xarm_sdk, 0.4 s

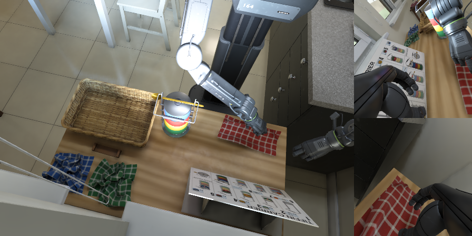R 356 124 78, 0 0 -100, 14 99 0, 44, tips 13 11 105, 20 68 105, 5 68 105, -8 34 55, -18 33 50. L 478 260 229, 0 1 -100, -47 88 0, 30, tips 13 -18 104, 20 -60 105, 5 -60 105, -8 -34 55, -18 -33 50. Base. Camera 842 -171 1069, -42 -5 -91, -22 97 4
right.set_servo_cartesian([356.4, 123.5, 78.1, 179.7, 0.0, 172.1])
right.set_gripper_position(463)
right.move_thumb(12.6, 11.4, 104.6)
right.move_index(20.1, 67.8, 105.4)
right.move_middle(5.2, 68.1, 105.2)
right.move_ring(-8.2, 33.8, 55.3)
right.move_little(-18.2, 33.1, 50.0)
left.set_servo_cartesian([478.2, 259.9, 228.9, 179.8, 0.2, -152.0])
left.set_gripper_position(316)
left.move_thumb(12.8, -17.8, 104.2)
left.move_index(19.9, -60.5, 105.2)
left.move_middle(5.4, -60.4, 104.9)
left.move_ring(-8.2, -34.1, 55.4)
left.move_little(-18.2, -33.1, 50.4)
base.move(0.0, 0.0, 0.0)

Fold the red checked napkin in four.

right.set_servo_cartesian([356.3, 122.9, 52.4, 179.7, 0.0, 172.0])
right.set_gripper_position(465)
right.move_index(20.0, 68.3, 105.2)
right.move_middle(5.2, 68.4, 105.2)
right.move_ring(-8.3, 33.8, 55.6)
right.move_little(-18.0, 33.2, 50.1)
left.set_servo_cartesian([477.7, 260.0, 203.0, 179.8, 0.3, -152.0])
left.set_gripper_position(317)
left.move_thumb(13.0, -17.7, 104.1)
left.move_index(19.9, -60.2, 105.2)
left.move_middle(5.5, -60.7, 105.0)
left.move_ring(-8.2, -33.7, 54.8)
left.move_little(-18.0, -33.1, 50.5)
